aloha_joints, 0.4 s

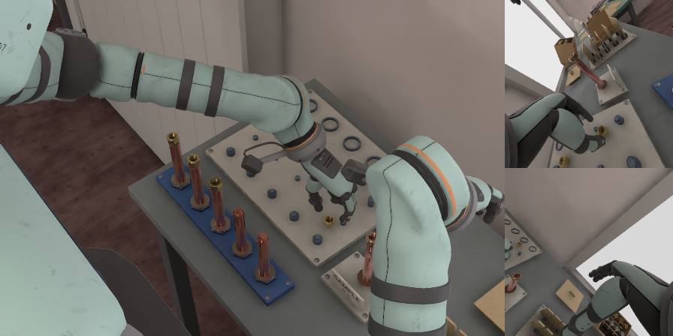R joints 31 13 -18 121 62 -142 86, 449 -131 269, 0 0 -100, 100 0 0, 81, tips 13 -10 103, 18 89 104, 3 90 105. L joints 41 32 -56 72 89 -51 -24, 481 97 37, 0 0 -100, -39 92 0, 17, tips 13 -19 104, 13 -60 106, 5 -36 62. Torso joints 377. Base. Camera 2 -404 998, 35 52 -78, 80 -61 -4
[0.720, 0.565, -0.982, 1.257, 1.550, -0.891, -0.419, 0.21, 0.013, -0.019, 0.104, 0.013, -0.060, 0.106, 0.005, -0.036, 0.062, 0.538, 0.228, -0.318, 2.109, 1.082, -2.477, 1.500, 1.00, 0.013, -0.010, 0.103, 0.018, 0.089, 0.104, 0.003, 0.090, 0.105, 0.377, 0.000, 0.000, 0.000]

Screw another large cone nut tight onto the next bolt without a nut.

[0.696, 0.536, -0.989, 1.218, 1.470, -0.825, -0.380, 0.21, 0.013, -0.019, 0.104, 0.013, -0.060, 0.106, 0.005, -0.037, 0.062, 0.538, 0.228, -0.318, 2.109, 1.082, -2.477, 1.500, 1.00, 0.013, -0.010, 0.103, 0.018, 0.089, 0.104, 0.003, 0.090, 0.105, 0.377, 0.000, 0.000, 0.000]
